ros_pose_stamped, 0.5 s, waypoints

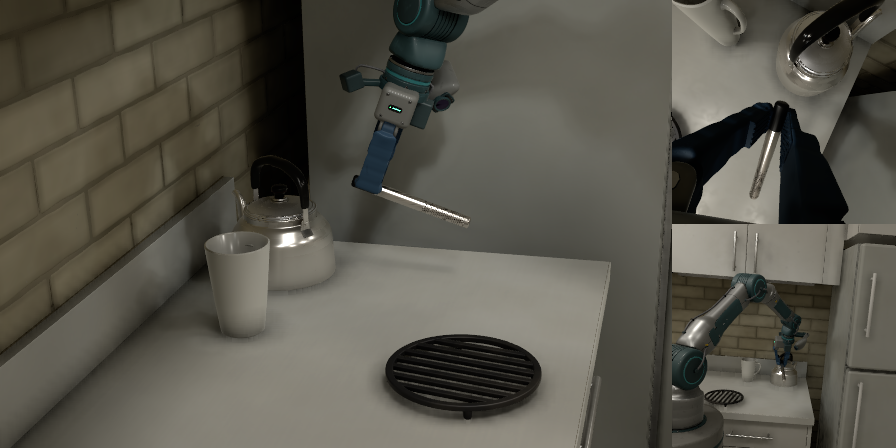R 355 670 148, -7 34 -94, 99 14 -3, 15. Camera -1056 277 625, 90 28 -34, 29 -96 -3
pose: {position: {x: 0.3546, y: 0.6705, z: 0.1482}, orientation: {x: -0.647, y: -0.743, z: -0.104, w: 0.141}}
gripper: {position: 0.0151}

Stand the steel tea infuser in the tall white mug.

pose: {position: {x: 0.2529, y: 0.7582, z: 0.2424}, orientation: {x: -0.543, y: -0.709, z: -0.227, w: 0.389}}
gripper: {position: 0.0085}
